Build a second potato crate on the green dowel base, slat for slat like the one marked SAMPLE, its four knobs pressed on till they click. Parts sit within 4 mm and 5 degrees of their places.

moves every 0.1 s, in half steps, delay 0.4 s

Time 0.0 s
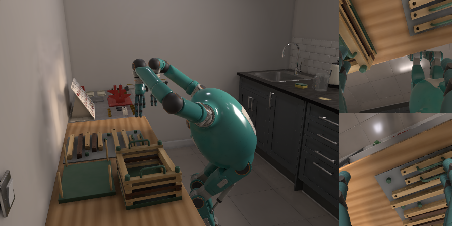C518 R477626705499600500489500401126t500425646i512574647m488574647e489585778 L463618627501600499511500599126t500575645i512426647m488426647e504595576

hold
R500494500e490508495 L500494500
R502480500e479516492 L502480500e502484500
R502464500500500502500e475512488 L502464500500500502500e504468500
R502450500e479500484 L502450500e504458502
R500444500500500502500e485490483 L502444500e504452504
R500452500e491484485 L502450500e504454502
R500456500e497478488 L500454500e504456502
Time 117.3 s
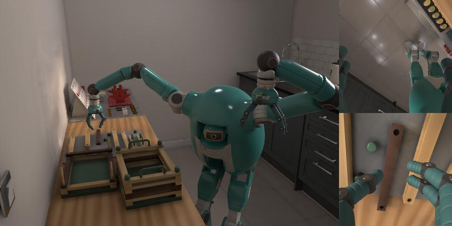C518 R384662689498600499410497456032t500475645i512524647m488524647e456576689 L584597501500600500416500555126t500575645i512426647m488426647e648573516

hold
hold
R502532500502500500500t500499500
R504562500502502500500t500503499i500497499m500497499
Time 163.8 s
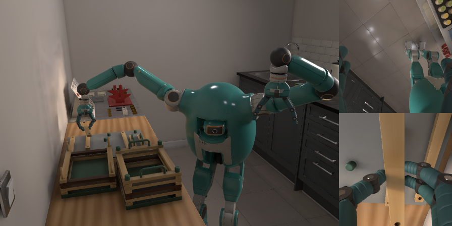C518 R374657667496600499409496458019t500481644i512518646m488517646e445573687 L602597523501600500408500539126t500575645i512426647m488426647e662573550

R528482396498468500500
R528482398500466500500
R528482398500466500500
R528482396498468502500
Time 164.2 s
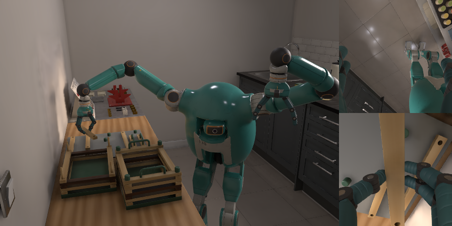C518 R381653644496600498423496437019t500481644i512518646m488517646e444572685 L602597523501600500408500539126t500575645i512426647m488426647e662573550

R528482396498468502500
R528482398498466500500
R526482398498466500500
R526482396500468500500
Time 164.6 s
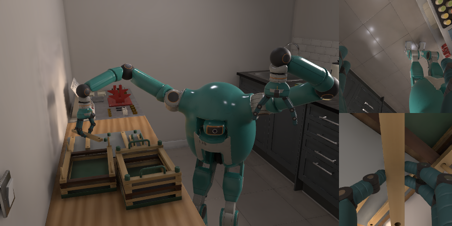C518 R387648622497600497441496420019t500481644i512518646m488517646e439577679 L602597523501600500408500539126t500575645i512426647m488426647e662573550

R528482396500468500500
R528484396498466502500e481546412
R526482396498468502500e489534405
R526482396498468500500e498528398
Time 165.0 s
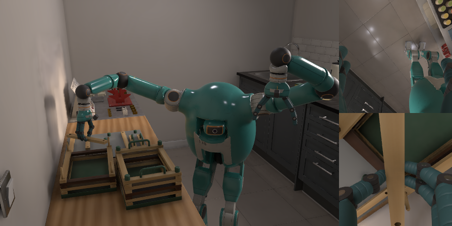C518 R393645599497600495462494408019t500481644i512518646m488517646e431588669 L602597523501600500408500539126t500575645i512426647m488426647e662573550

R526484398498468500500
R526488402498468502500
R523492406500470502500
R521506415500474502500
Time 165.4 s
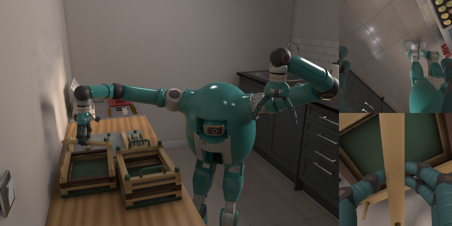C518 R400641577499600494486494401019t500481644i512518646m488517646e426599649 L602597523501600500408500539126t500575645i512426647m488426647e662573550

R520520427498478500500
R512536451498484500500
R506542470498490502500
R503530488
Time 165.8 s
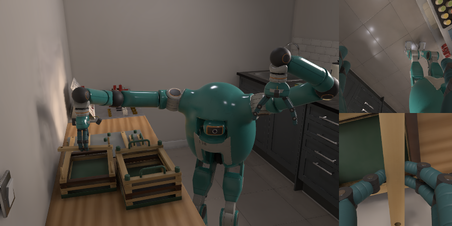C518 R406638555500600493510493401019t500481644i512518646m488517646e429602627 L602597523501600500408500539126t500575645i512426647m488426647e662573550

R502510498500500500500
R500500500
hold
hold
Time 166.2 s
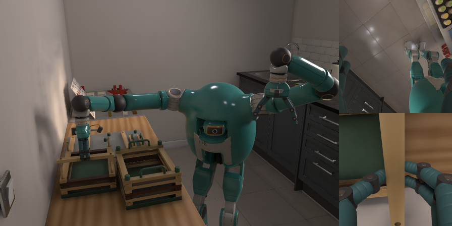C518 R409645543501600493523493403019t500481644i512518646m488517646e433606616 L602597523501600500408500539126t500575645i512426647m488426647e662573550

R498506498502500500500
R496512498504498498500
R498516498
R498516498
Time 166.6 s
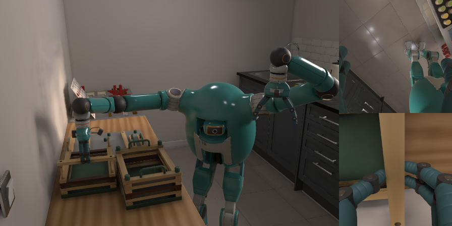C518 R409646543501600493523493403019t500481644i512518646m488517646e433606616 L602597523501600500408500539126t500575645i512426647m488426647e662573550

R500520500
R500530500
R500544500
R500554500
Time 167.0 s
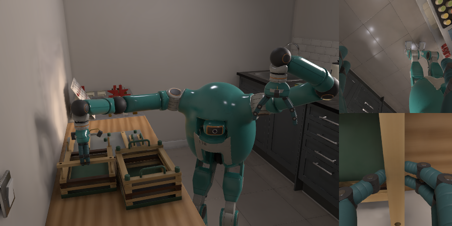C518 R409648543502600495523495403019t500481644i512518646m488517646e434607614 L602597523501600500408500539126t500575645i512426647m488426647e662573550

R500546500
R502530500
R502514500
hold
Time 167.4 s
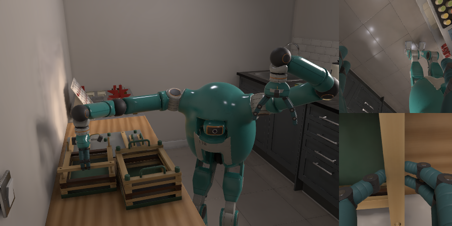C518 R409655542502600495523495403019t500481644i512518646m488517646e434610615 L602597523500600500408500539126t500575645i512426647m488426647e662573550

hold
hold
hold
Rt500514495i500488496m500488496
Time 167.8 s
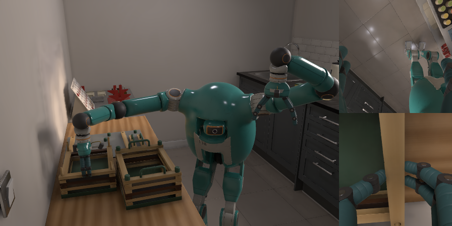C518 R409663543502600495523495403019t500481644i512518646m488517646e433614616 L602597523501600500408500539126t500575645i512426647m488426647e662573550

Rt500501500i500499500m500499500
Rt500499500i500501500m500501500
Rt500498500i500503500m500503500
Rt500497500i500503500m500503500
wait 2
Ri500503500m500503500
Rt500499500
hold
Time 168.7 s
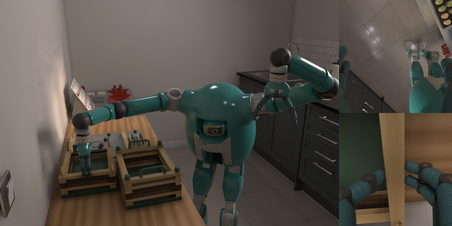C518 R409662542502600495523495403026t500477645i512520646m488520647e433614616 L602597523501600500408500539126t500575645i512426647m488426647e662573550

R500486504e498488502
R499460510m500501500e496474506
R498440526502500500500
R496434546504500500500
R495434560504500500500
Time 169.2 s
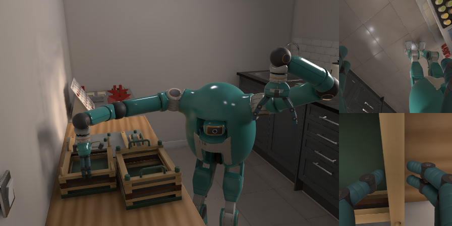C518 R409662543502600495523495403031t500475645i512524647m488524647e433614616 L602597523501600500408500539126t500575645i512426647m488426647e662573550

R497440570504500500500
R496446576506500502500
R494450574506500502500
R496462556504500500500
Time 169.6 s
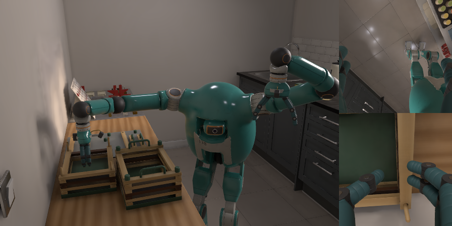C518 R408649550501600496523496403032t500475645i512524647m488524647e431608620 L602597523501600500408500539126t500575645i512426647m488426647e662573550

R498484526
hold
hold
hold
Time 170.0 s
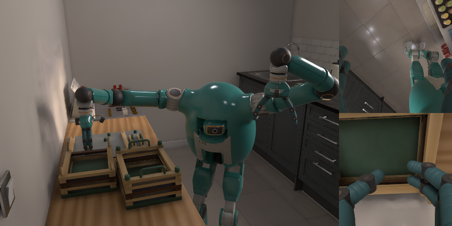C518 R407638565499600499523499403032t500475645i512524647m488524647e428602633 L602597523500600500408500539126t500575645i512426647m488426647e662573550

B498498499
B492493497
B483487494
B474480492
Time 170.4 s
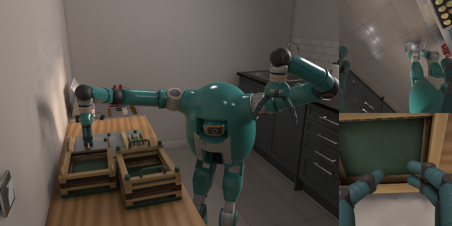C518 R407637567500600500523500403032t500475645i512524647m488524647e427601636 L602597523501600500408500539126t500575645i512426647m488426647e662573550

R499498508 B468474489
B463469487
B460467486
B459467486
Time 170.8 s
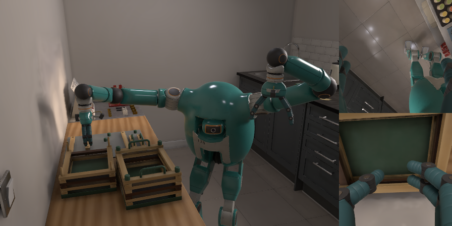C518 R404637574500600500522500403032t500475645i512524647m488524647e426601641 L599598528500600501408500540126t500575645i512426647m488426647e660573553

B461469487
B465472488
B471477490
B478483493
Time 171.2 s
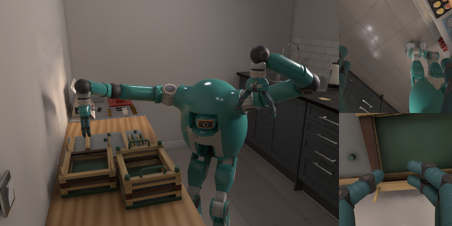C518 R395637602500600500518500402032t500475645i512524647m488524647e420601666 L588597548501600500410500544126t500575645i512426647m488426647e651573569

B487489496
hold
hold
hold
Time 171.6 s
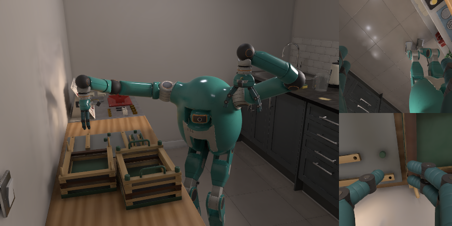C518 R389637626500600499515499401032t500475645i512524647m488524647e416601691 L580597566501600500412501547126t500575645i512426647m488426647e643573585

hold
hold
hold
hold
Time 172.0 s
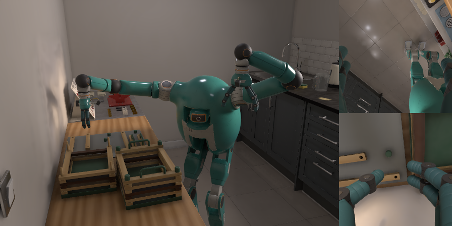C518 R388637629500600500515500401032t500475645i512524647m488524647e415601696 L579597567501600500412500547126t500575645i512426647m488426647e641573589

R500500502500502500500
R494500520500514500500
R489502537500528500500
R486510545500534500500
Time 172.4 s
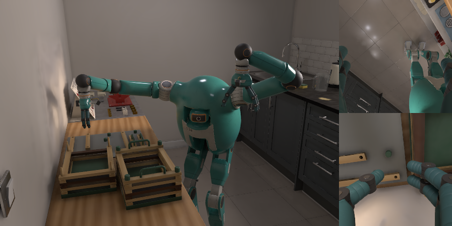C518 R388637629500600500515500401032t500475645i512524647m488524647e415601696 L579597568501600500412500547126t500575645i512426647m488426647e641573589

R484518545500534500500
R484522545498536500500
R484522545498536500500
R484522547500536500500
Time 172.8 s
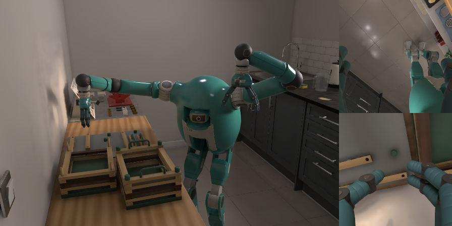C518 R387637634500600500501500400032t500475645i512524647m488524647e415601700 L579597568501600500412500547126t500575645i512426647m488426647e641573589

R484524547500536500500
R484524545500534500500
R484524545500534500500
R486524547500536500500
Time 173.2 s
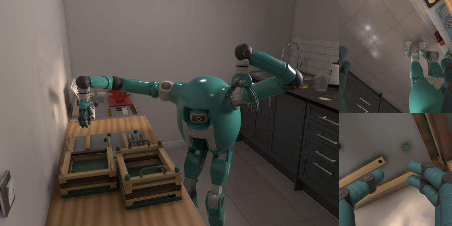C518 R383642644499600499474499403032t500475645i512524647m488524647e415599710 L579597568500600500412500547126t500575645i512426647m488426647e642573589

R486524547500536500500
R484524547498536500500
R484526545498536500500
R484524545500536500500
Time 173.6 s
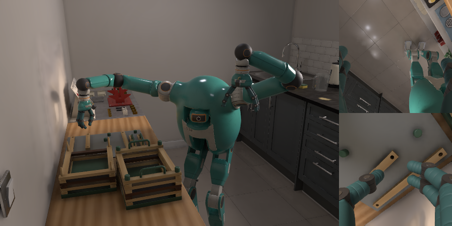C518 R380647654499600499449499414032t500475645i512524647m488524647e417596719 L579597567500600500412500547126t500575645i512426647m488426647e641573589

R484526545500534500500
R482526547500534500500
R484526547500536500500
R484526545500536500500
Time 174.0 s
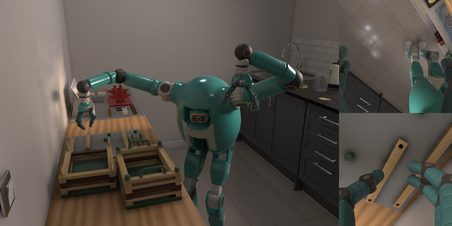C518 R377652663499600499430498428032t500475645i512524647m488524647e420591726 L579597568500600500412500547126t500575645i512426647m488426647e641573589

R484530545500534500500
R485534543500534500500
R487536537500530500500
R490522523500518502500
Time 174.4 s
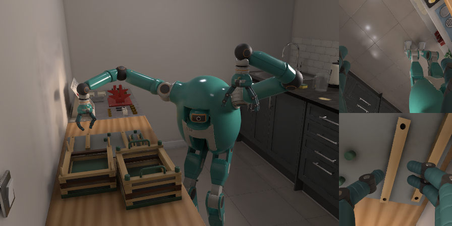C518 R372658674498600499412498453032t500475645i512524647m488524647e422587730 L579597568501600500412500547126t500575645i512426647m488426647e642573589

R497508510
R500500500500500500500
hold
hold
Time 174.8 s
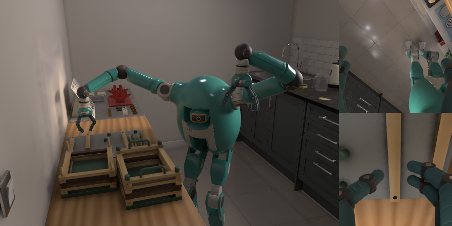C518 R369666683498600500403498474032t500475645i512524647m488524647e424585732 L579597568501600500412500547126t500575645i512426647m488426647e641573589

R502532498
R504560498
R504566500500502502500
R502554498
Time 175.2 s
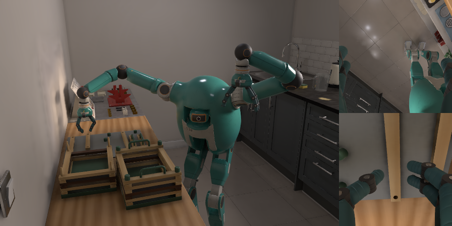C518 R369666683498600499403498475032t500475645i512524647m488524647e424585732 L579597567501600500412500547126t500575645i512426647m488426647e642573589

R502542500
R500534502
R498518500
hold
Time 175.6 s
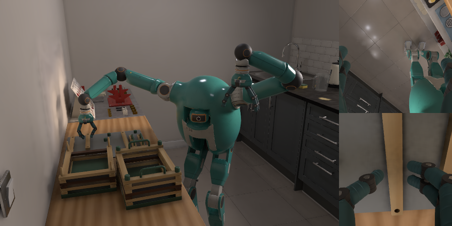C518 R370677683497600499403497476032t500475645i512524647m488524647e422588731 L579597567501600500412500547126t500575645i512426647m488426647e641573589

Rt500499501
hold
Rt500503501i500496500m500495500
Rt500504500i500495500m500494500
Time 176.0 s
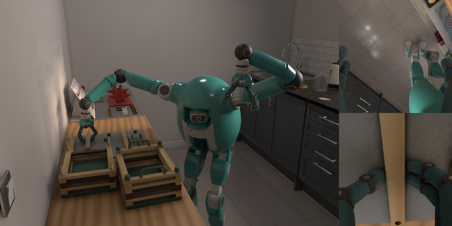C518 R370683683497600500403497476032t500475645i512524647m488524647e421592730 L579597568501600500412500547126t500575645i512426647m488426647e641573589

Rt500505500i500495500
R500504500t500505500i500495500m500494500
Rt500505500i500495500m500494500
Rt500501500i500499500m500498500
Rt500512495i500492497m500491496
Rt500523489i500483493m500482492
